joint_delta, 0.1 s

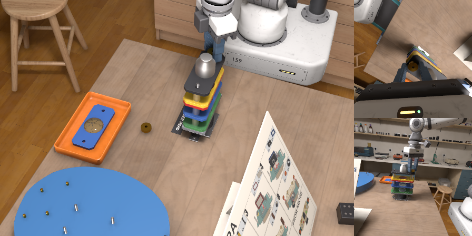R joints 7 6 103 0 73 -138, 456 -51 197, 0 0 -100, 75 66 0, 33. Torso joints 400. Camera 1325 142 1011, -61 -19 -76, -32 95 2

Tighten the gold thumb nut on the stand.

R501500500500499386467
